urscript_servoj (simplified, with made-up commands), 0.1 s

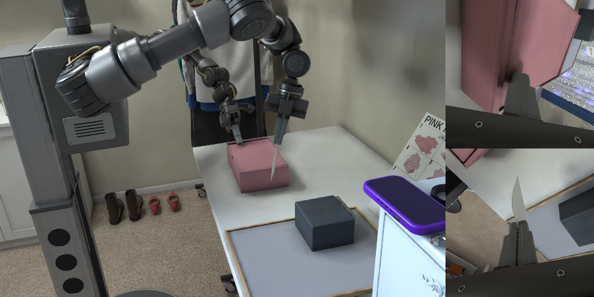R joints 113 8 -131 81 -74 43 -91, 527 -189 1032, -32 -13 -94, 86 -45 -23, 0. L joints 83 44 -118 105 -15 14 -34, 490 122 906, 3 -78 -62, -7 -62 78, 0. Torso joints 774. Base. Camera 188 -1185 1491, 16 90 -41, 97 -21 -8
right: servoj([1.9781, 0.1382, -2.2805, 1.4060, -1.2846, 0.7525, -1.5968])
right: rq_move(255)
left: servoj([1.4550, 0.7750, -2.0563, 1.8316, -0.2587, 0.2397, -0.5976])
left: rq_move(255)
set_torso([0.774])
set_base([0.000, 0.000, 0.0000])

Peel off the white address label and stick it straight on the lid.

right: servoj([1.9732, 0.1658, -2.1980, 1.4652, -1.2552, 0.6533, -1.2495])
left: servoj([1.4521, 0.7688, -2.0582, 1.8257, -0.2614, 0.2360, -0.5967])
set_base([0.000, 0.000, -0.0002])
